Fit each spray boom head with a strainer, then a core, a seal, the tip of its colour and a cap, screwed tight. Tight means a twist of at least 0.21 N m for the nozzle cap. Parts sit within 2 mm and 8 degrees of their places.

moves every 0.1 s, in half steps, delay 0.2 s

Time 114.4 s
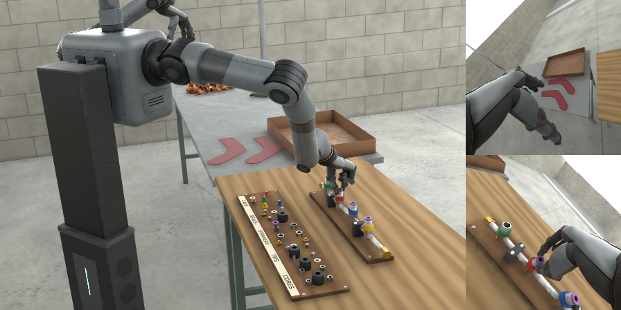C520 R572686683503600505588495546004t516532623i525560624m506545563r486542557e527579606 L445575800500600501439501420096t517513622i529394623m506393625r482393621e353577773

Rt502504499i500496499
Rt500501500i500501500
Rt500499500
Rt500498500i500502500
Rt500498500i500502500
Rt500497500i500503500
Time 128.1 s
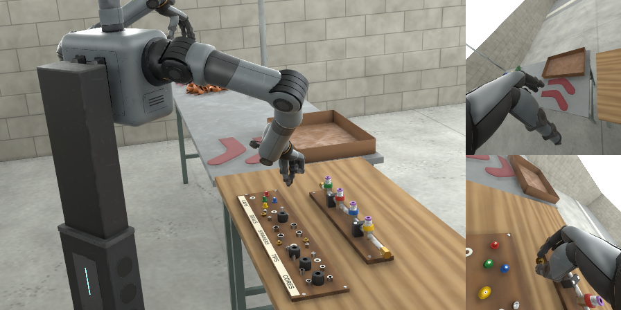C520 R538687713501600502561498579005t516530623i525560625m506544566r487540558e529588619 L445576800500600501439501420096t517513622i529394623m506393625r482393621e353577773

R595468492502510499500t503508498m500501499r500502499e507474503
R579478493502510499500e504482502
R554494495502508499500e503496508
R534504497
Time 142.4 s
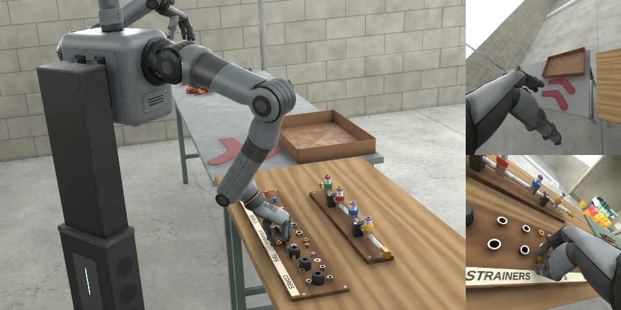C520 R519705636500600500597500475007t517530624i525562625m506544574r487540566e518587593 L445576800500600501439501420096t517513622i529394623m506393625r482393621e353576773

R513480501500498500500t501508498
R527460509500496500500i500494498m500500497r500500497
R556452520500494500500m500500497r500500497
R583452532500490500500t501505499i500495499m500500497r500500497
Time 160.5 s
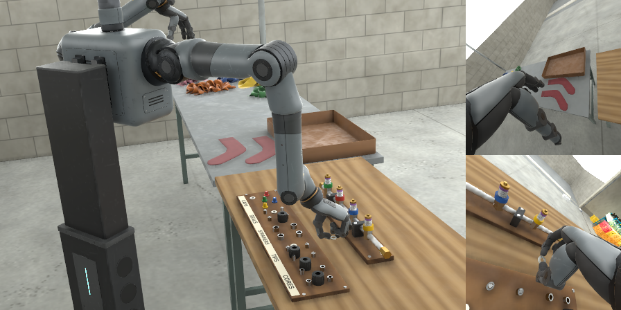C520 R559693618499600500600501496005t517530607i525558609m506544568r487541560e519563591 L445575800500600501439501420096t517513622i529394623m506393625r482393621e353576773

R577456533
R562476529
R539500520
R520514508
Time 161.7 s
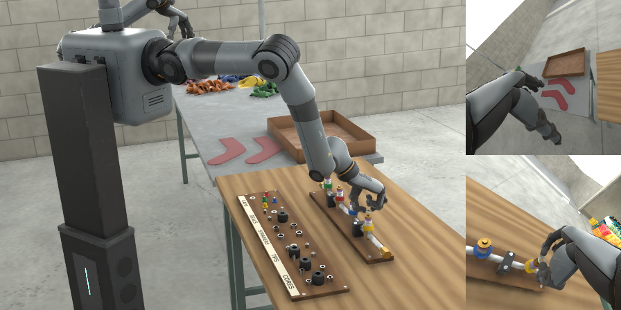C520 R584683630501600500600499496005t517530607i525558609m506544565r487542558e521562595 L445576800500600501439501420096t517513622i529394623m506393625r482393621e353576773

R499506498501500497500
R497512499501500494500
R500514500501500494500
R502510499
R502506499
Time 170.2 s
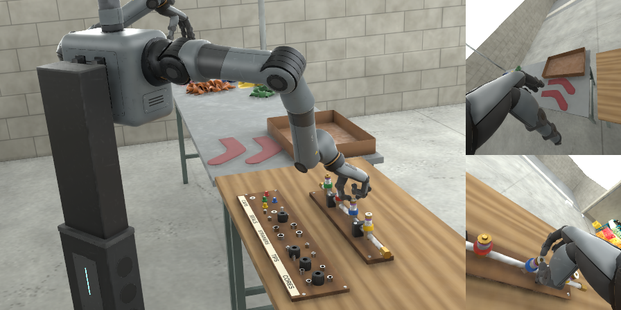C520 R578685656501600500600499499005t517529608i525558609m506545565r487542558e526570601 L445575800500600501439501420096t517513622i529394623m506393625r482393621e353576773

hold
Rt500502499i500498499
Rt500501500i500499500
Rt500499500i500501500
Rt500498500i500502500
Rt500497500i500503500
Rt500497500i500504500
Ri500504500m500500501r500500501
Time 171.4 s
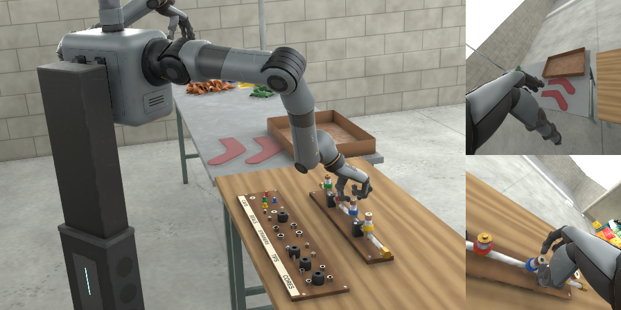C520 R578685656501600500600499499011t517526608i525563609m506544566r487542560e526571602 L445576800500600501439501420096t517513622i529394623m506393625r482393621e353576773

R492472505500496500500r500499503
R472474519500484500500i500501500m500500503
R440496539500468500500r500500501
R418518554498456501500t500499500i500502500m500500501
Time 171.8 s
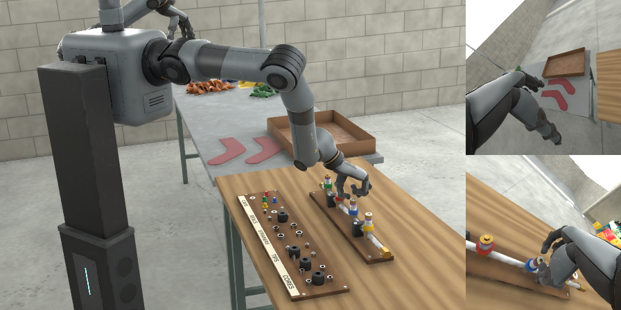C520 R578682657501600500600499501009t517528608i525563609m506544573r487540565e525568601 L445576800500600501439501420096t517513622i529394623m506393625r482393621e353576773

R409530562498452501500
R407536563501450502500t500498500i500502500
R407538563501450502500e504536514
R408538560500450500500t500498500i500502500e505538518
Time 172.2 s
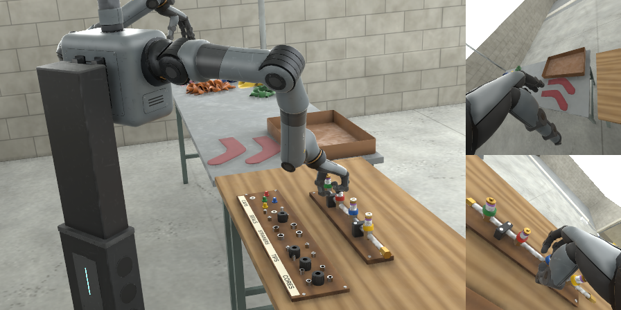C520 R561685667501600499595499531010t517528608i526565609m506544575r487540566e525571600 L445575800500600501439501420096t517513622i529394623m506393625r482393621e353576773

R408536560500450500500e503542519
R410536559499452503500t500498500
R414532559499454503500
R425532549501460502500t500498500i500501500
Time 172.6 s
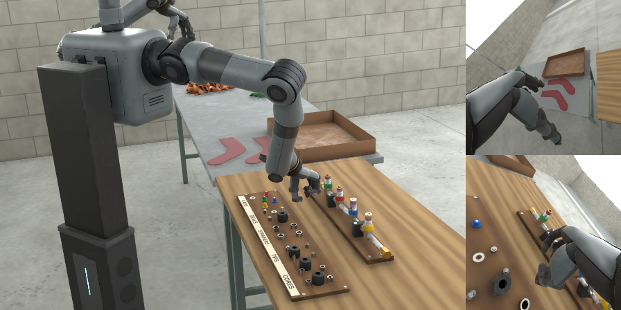C520 R541693681501600499577499564013t517526608i526567609m506544575r487540566e526579604 L445575800500600501439501420096t517513622i529394623m506393625r482393621e353576773

R440530539501468502500
R455528530501476502500
R473524518500484500500e500520519
R486516507500492500500
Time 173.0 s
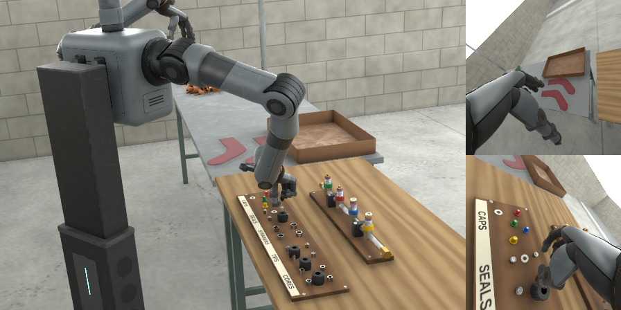C520 R524700692500600500553500585015t517524608i526568609m506544575r487540566e525589609 L445576800500600501439501420096t517513622i529394623m506393625r482393621e353576773

R495506503
hold
hold
hold
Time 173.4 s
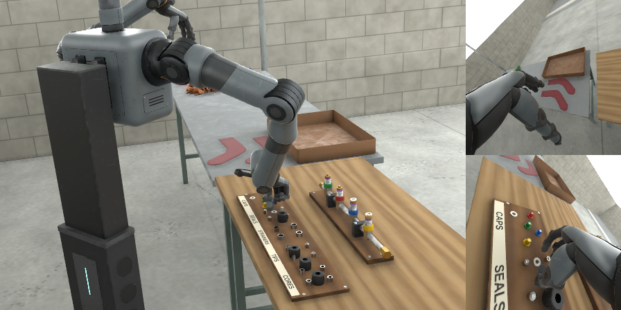C520 R520704694500600500546500589015t517524608i526568610m506544575r487540566e525593612 L445576800500600501439501420096t517513622i529394623m506393625r482393621e353576773

hold
R501512502
R501524502t501503500i500496500
R500524500t500505500i499494500
R501520497
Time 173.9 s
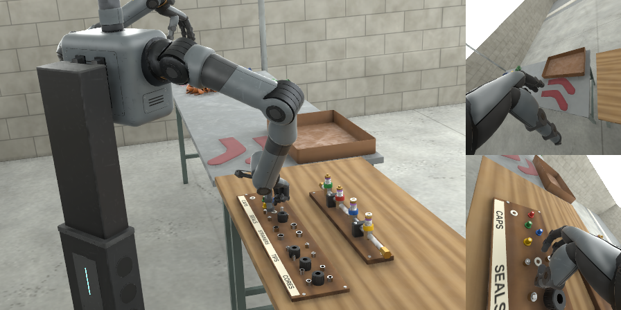C520 R520706695500600500547500589015t517524608i526568610m506544575r487540566e525593612 L445576800500600501439501420096t517513622i529394623m506393625r482393621e353576773

R501512497i500494500
R500504500501500502500t500502500i499494500
hold
Rt500502500i499494500
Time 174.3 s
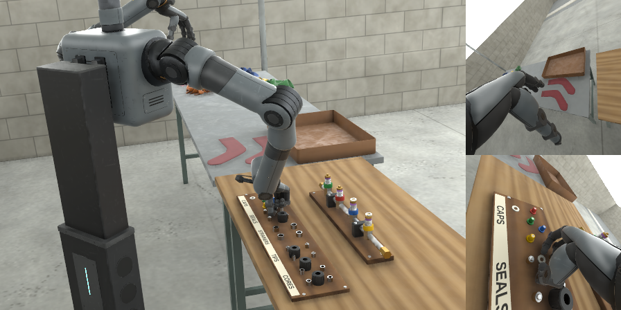C520 R520709695500600500547500588007t517529608i525561609m506544575r487540566e524597612 L445575800500600501439501420096t517513622i529394623m506393625r482393621e353576773

Rt500499499i500499499
Rt501502499i500497498m500500498r500500499
Rt501503498i500497497m500500497r500500497
Rt501504499i500496498
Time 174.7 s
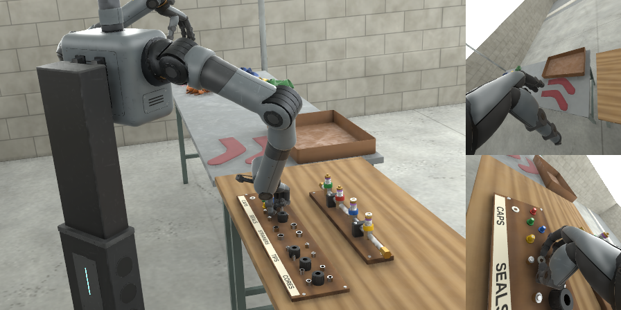C520 R520709695500600500547500588006t517529608i525558609m506544575r487540566e524597612 L445576800500600501439501420096t517513622i529394623m506393625r482393621e353576773

R502498499m500500497r500500497
R512478504500502500500m500500497r500500497
R527454511499506498500m500500497
R558442522499510498500m500500497r500500497
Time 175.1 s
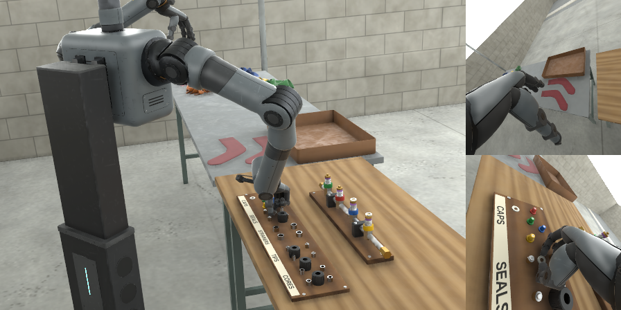C520 R520708694499600500547500588005t517529608i525558609m506544571r487540563e524597612 L445576800500600501439501420096t517513622i529394623m506393625r482393621e353576773

R584442529502512499500e522454515
R598444534502514499500m500500497r500501498
R604448535499516498500
R605448536499518498500
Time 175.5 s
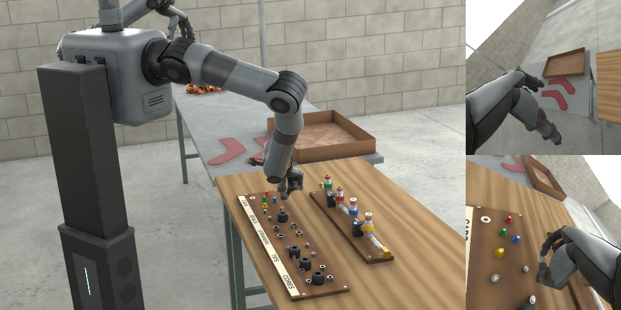C520 R535696700500600501554499584005t517529608i525558609m506544568r487540560e527588613 L445575800500600501439501420096t517513622i529394623m506393625r482393621e353576773

R600450535501516497500m500500499r500501499
R589456530501514497500e514474532
R576466524502512499500e511480531
R554484520502508499500
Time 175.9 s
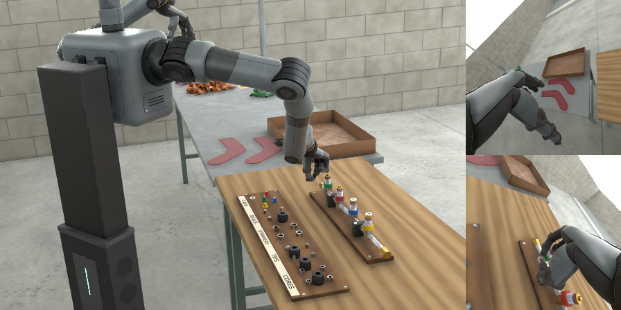C520 R557685708502600500564499577005t517529608i525558609m506544566r487542559e531581619 L445576800500600501439501420096t517513622i529394623m506393625r482393621e353576773

R534500511499506498500
R515504505
hold
hold
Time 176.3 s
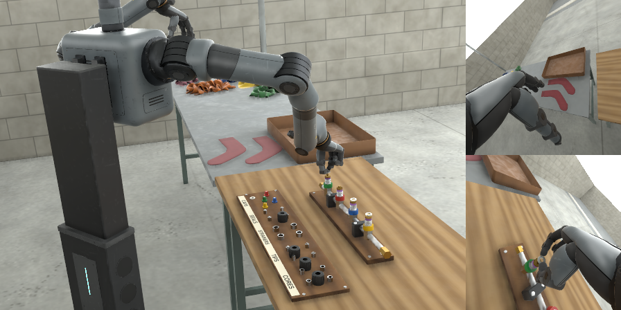C520 R568682711502600500568499573005t517529608i525558609m506544566r487542558e533578625 L445576800500600501439501420096t517513622i529394623m506393625r482393621e353576773

hold
hold
hold
R497506499499500503500
R497510499496500505500
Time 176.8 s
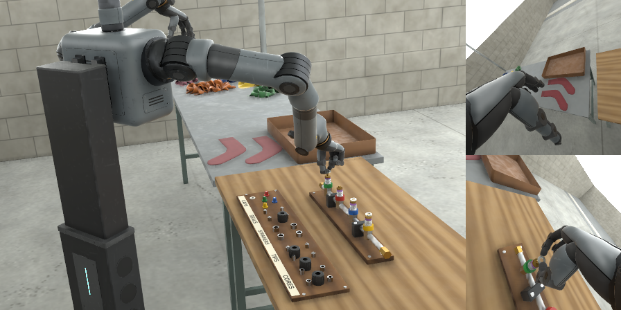C520 R568682711502600500568498573005t517529608i525558609m506544566r487542558e533578625 L445575800500600501439501420096t517513622i529394623m506393625r482393621e353576773

R498512501
R500510500
R502506499
hold
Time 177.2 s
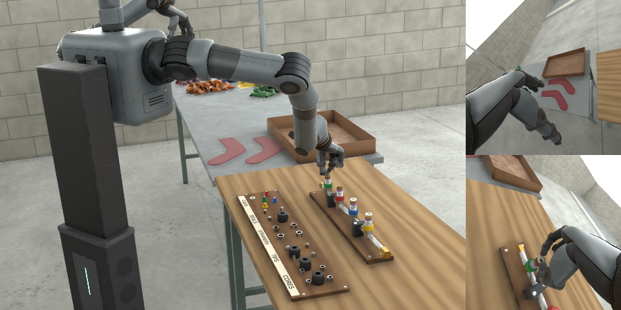C520 R567684711500600498568501573005t517529608i525558609m506544566r487542558e533579627 L445575800500600501439501420096t517513622i529394623m506393625r482393621e353576773

hold
hold
Rt500502499i500498499
Rt500501500i500500501
Rt500499500i500501500
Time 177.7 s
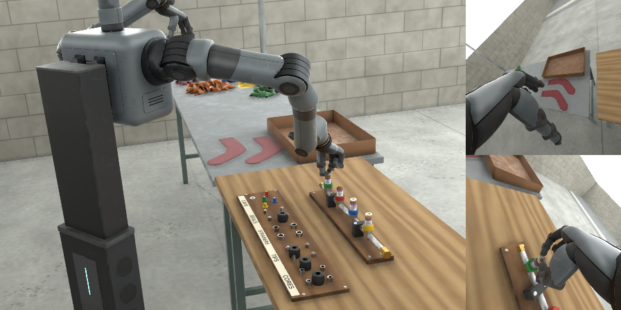C520 R568685711500600498568501573005t517529608i525558609m506544566r487542558e533579627 L445576800500600501439501420096t517513622i529394623m506393625r482393621e353576773

Rt500498500i500502500
Rt500497500i500503500
Rt500497500i500503500
Rt500499500i500504500m500500501r500500501
Rt500502500m500499505r500499505
Rm500500506r500498506
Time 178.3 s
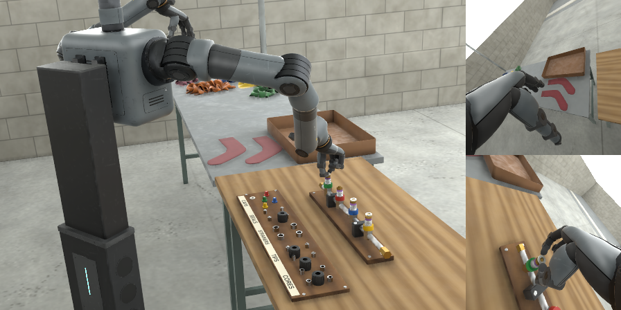C520 R568685711500600498568501573009t517526608i525561609m506544566r487542558e533580627 L445576800500600501439501420096t517513622i529394623m506393625r482393621e353576773

Rm500500506r500499506
R494490502m500500505
R483472504500498500500t500501500m500500503r500500502
R458476509500494500500t500499500i500501500m500500502
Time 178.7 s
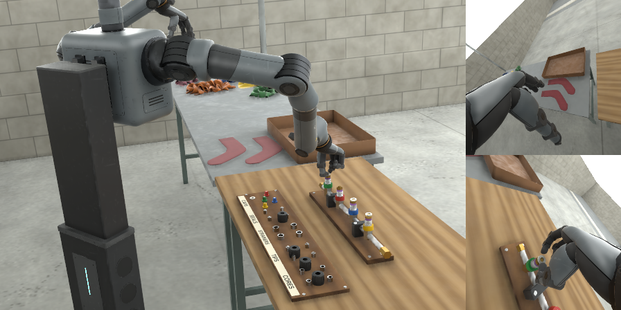C520 R568685711500600498568501573009t517528608i525564609m506544571r487540564e533579627 L445575800500600501439501420096t517513622i529394623m506393625r482393621e353576773

R418502518500490500500r500500501
R392526525500486500500i500502500r500500501e496526505
R384536528501486502500e495536515
R384540528501486502500t500498500i500502500e493542519
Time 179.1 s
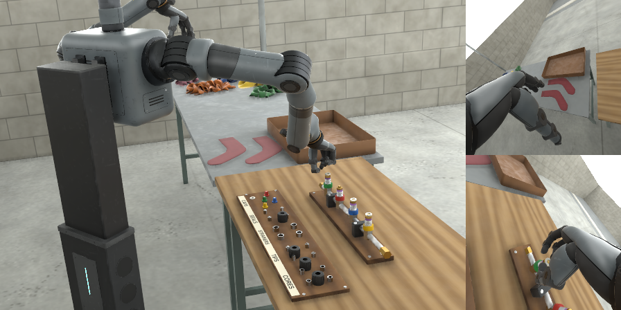C520 R558682713500600498565501576009t517528608i526564609m506544574r487540566e533578625 L445576800500600501439501420096t517513622i529394623m506393625r482393621e353576773

R386542527503486501500e490548521
R386540527502484499500t500498500i500502500
R385540525500484500500
R394538524501486502500t500498500i500502500
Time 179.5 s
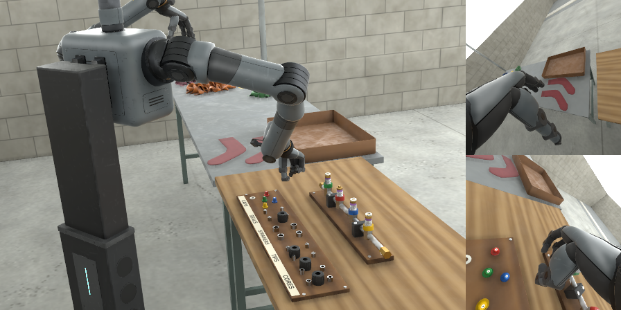C520 R532691720500600500556500583012t517526608i526566609m506544575r487540567e531587629 L445576800500600501439501420096t517513622i529394623m506393625r482393621e353576773

R409538521501488502500e481546529
R433534515500492500500e483536528
R459528510502494499500e486528519
R479520504
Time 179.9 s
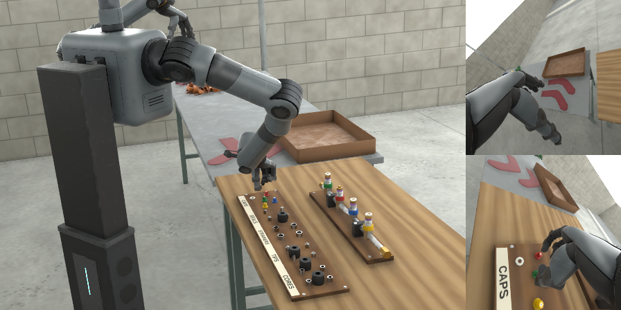C520 R509699724500600500547500588015t517524608i526568609m506544575r487540567e527599635 L445575800500600501439501420096t517513622i529394623m506393625r482393621e353576773

R491510501
hold
hold
hold
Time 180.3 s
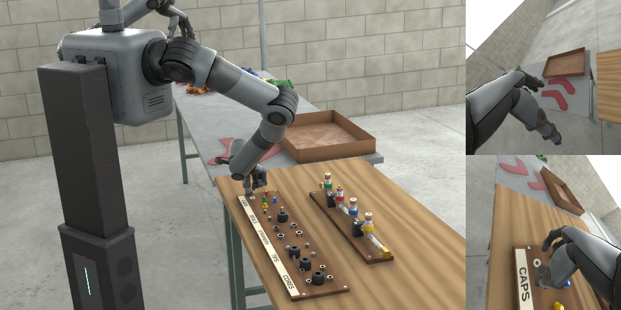C520 R503704726500600501545499590015t517524608i526569609m506544575r487540567e525603638 L445576800500600501439501420096t517513622i529394623m506393625r482393621e353576773

hold
R501512497498500501500
R499524496t501503500i500497500
R501524497t500505500i499495500
R500520500
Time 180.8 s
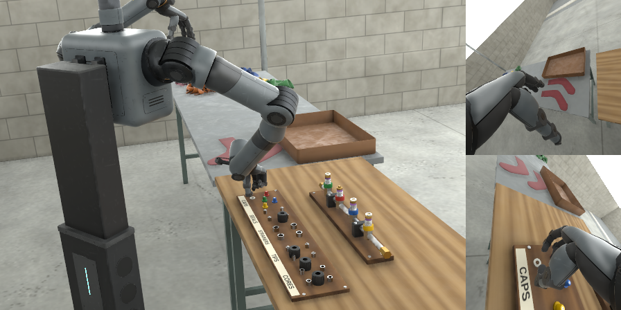C520 R503705726500600500545500590015t517524608i526569609m506544575r487540567e524603638 L445576800500600501439501420096t517513622i529394623m506393625r482393621e353576773

R500512500t500503500i499495500
Ri499495500
Rt500501500i499495500
Rt500502500i499495500
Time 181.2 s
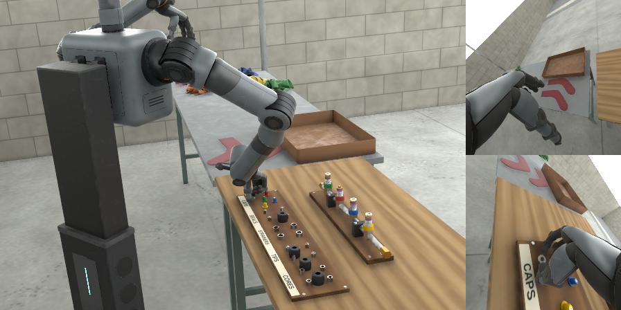C520 R503709726500600500545500590008t517529608i525563609m506544575r487540567e523606638 L445575800500600501439501420096t517513622i529394623m506393625r482393621e353576773

Rt500503500i499495500
Rt500501500i500497500
Rt501501499i500498498
Rt501503498i500497497m500500497r500500497
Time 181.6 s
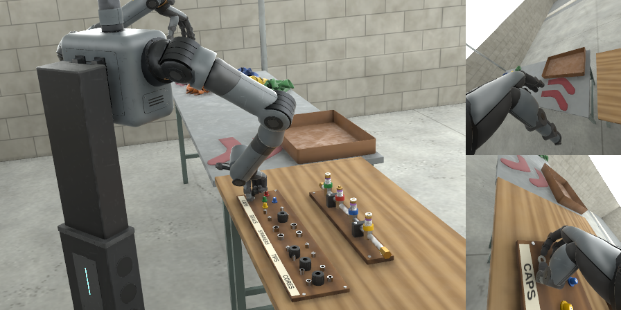C520 R503709726500600500545500590005t517530608i525558609m506544575r487540567e523606638 L445576800500600501439501420096t517513622i529394623m506393625r482393621e353576773

R502500496
R512478492500502500500t501504499i500495498m500500497r500500497
R528456484500506500500m500500497r500500497
R559450466500514500500e526450464
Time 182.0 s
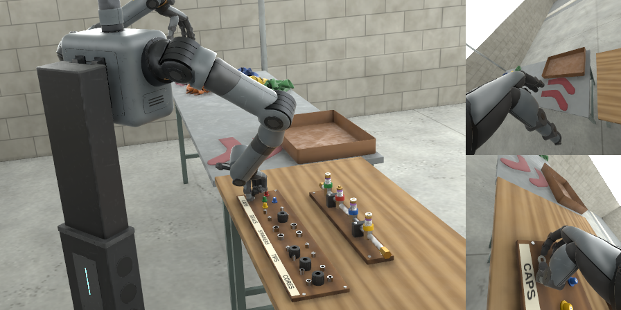C520 R503709725500600500545500590005t517530607i525558609m506544572r487540564e523606638 L445576800500600501439501420096t517513622i529394623m506393625r482393621e353577773

R586456449500518500500t500505498m500500497r500500497e525442450
R599460440500520500500e520442446
R601464439500522500500m500500497r500501497
R602466440500522500500
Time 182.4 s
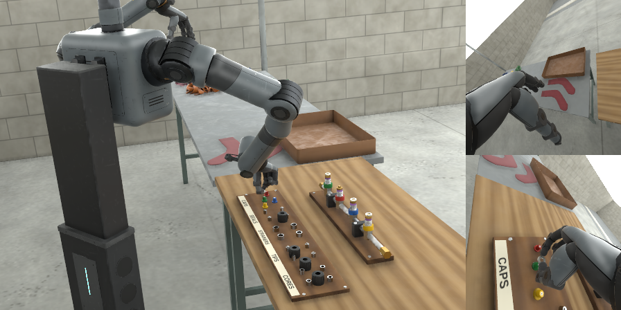C520 R515699718500600500553500585005t517529608i525558609m506544569r487540561e528596630 L445576800500600501439501420096t517513622i529394623m506393625r482393621e353576773

R601466439500522500500
R601464439500522500500m500501498r500501499e504446462
R601464439500522500500
R601464439499522498500
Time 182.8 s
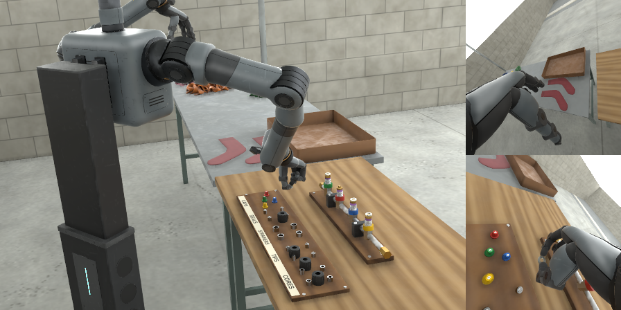C520 R538691705500600500566500575005t517529608i525558609m506544567r487541559e530585618 L445576800500600501439501420096t517513622i529394623m506393625r482393621e353576773

R599468440499522498500
R589474446500518500500
R574480456500516500500
R551494469499512498500
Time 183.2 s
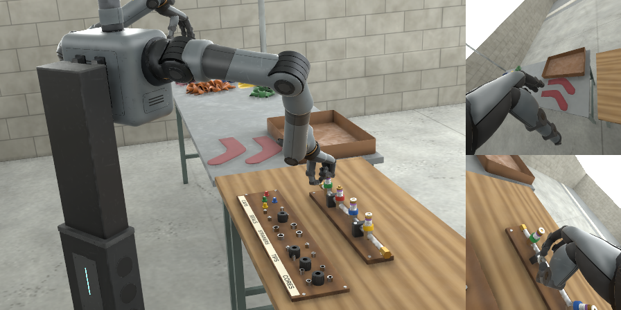C520 R560684691500600500578500563005t517529608i525558609m506545565r487542558e530574611 L445576800500600501439501420096t517513622i529394623m506393625r482393621e353576773

R531504482499506498500
R513506491
R503502498500502500500
hold
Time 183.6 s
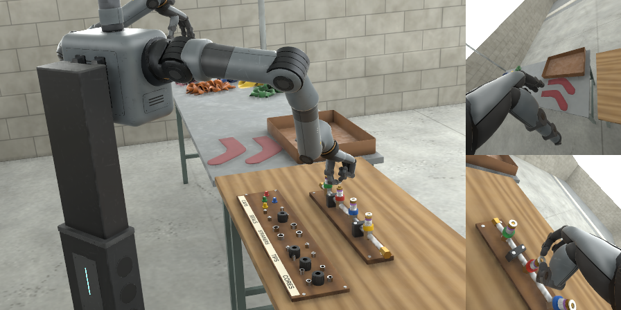C520 R573682684500600500583500556005t517529608i525558609m506545565r487542558e529572609 L445576800500600501439501420096t517513622i529394623m506393625r482393621e353576773

hold
hold
R499506503502500503500
R499512503504500507500
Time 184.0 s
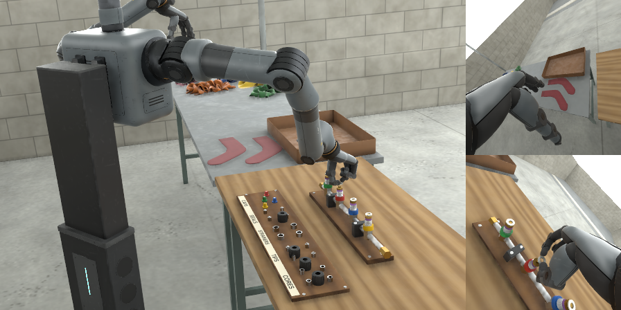C520 R573682684500600500584500555005t517529608i525558609m506545565r487542558e529572609 L445576800500600501439501420096t517513622i529394623m506393625r482393621e353576773

R500514500503500505500
R500512500
Re504498509
hold
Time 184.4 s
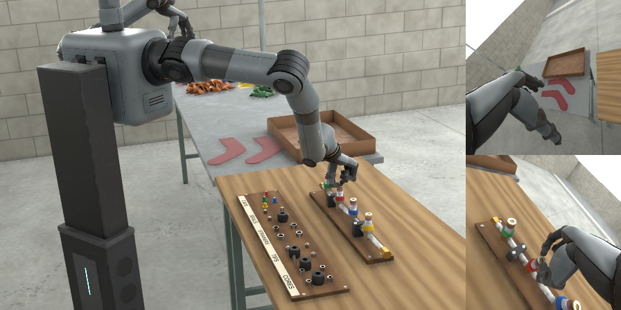C520 R573685684497600502584502555005t517529608i525558609m506545565r487542558e529574609 L445576800500600501439501420096t517513622i529394623m506393625r482393621e353576773

R500504500
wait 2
Rt501502499i500498499
Rt499500500i500499500
Rt500499500i500501500
Rt500498500i500502500
Rt500497500i500503500
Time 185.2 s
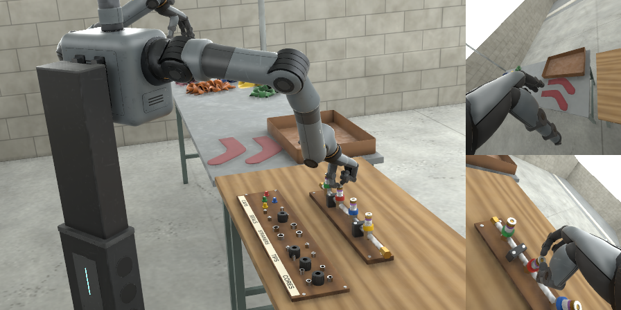C520 R573685684497600502584502555005t516529608i525558609m506545565r487542558e529574611 L445576800500600501439501420096t517513622i529394623m506393625r482393621e353576773

Rt500497500i500503500
Ri500503500m500500501
R500498500t500501500i500503500m500499505r500499504
Rt501503500m500499507r500498506
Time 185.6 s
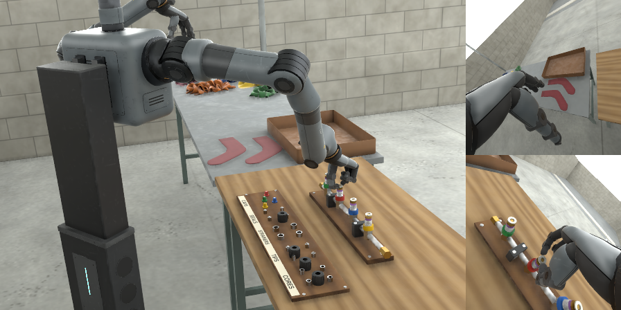C520 R573685684497600502584502555010t516526607i525561609m506545565r487542558e529574611 L445576800500600501439501420096t517513622i529394623m506393625r482393621e353576773

R500498500m500499507r500498506
R500484500m500500505r500499505
R500460500
R500450500
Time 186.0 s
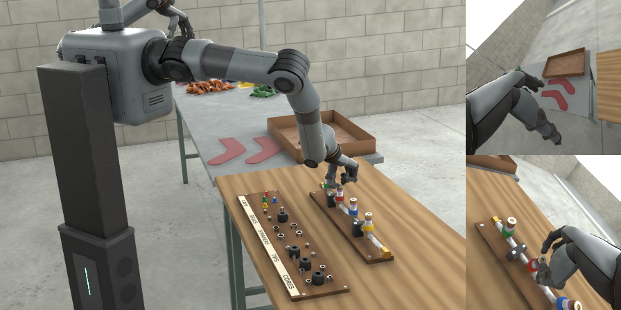C520 R573685684497600502584502555008t517528607i525563609m506543572r487540564e529574611 L445576800500600501439501420096t517513622i529394623m506393625r482393621e353576773

R500456500m500500501
R497472499r500500501
R500488500
hold
